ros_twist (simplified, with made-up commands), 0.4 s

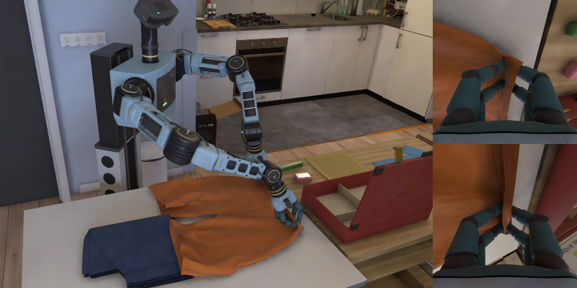R 671 -226 818, 47 12 -87, 70 55 45, 0, tips 20 -9 130, 19 6 129, -19 6 129, -19 -8 130. L 512 7 814, 20 4 -98, 79 58 19, 0, tips 19 8 128, 19 -4 128, -19 -5 129, -19 6 129. Base. Camera 647 -1332 1677, -21 86 -47, 97 26 4

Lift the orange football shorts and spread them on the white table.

right_twist: {linear: {x: 0.025, y: 0.018, z: -0.007}, angular: {x: -0.01, y: -0.04, z: 0.00}}
right_gripper: {position: 0.000}
right_thumb: {thumb_x: 0.000, thumb_y: 0.000, thumb_z: 0.000}
right_index: {index_x: 0.000, index_y: 0.000, index_z: 0.000}
right_middle: {middle_x: 0.000, middle_y: 0.000, middle_z: 0.000}
right_ring: {ring_x: 0.000, ring_y: 0.000, ring_z: 0.000}
left_twist: {linear: {x: 0.025, y: 0.020, z: -0.009}, angular: {x: 0.03, y: 0.00, z: -0.01}}
left_gripper: {position: 0.000}
left_thumb: {thumb_x: 0.000, thumb_y: 0.000, thumb_z: 0.000}
left_index: {index_x: 0.000, index_y: 0.000, index_z: 0.000}
left_middle: {middle_x: 0.000, middle_y: 0.000, middle_z: 0.000}
left_ring: {ring_x: 0.000, ring_y: 0.000, ring_z: 0.000}
cmd_vel: {linear: {x: 0.000, y: 0.000}, angular: {z: 0.000}}
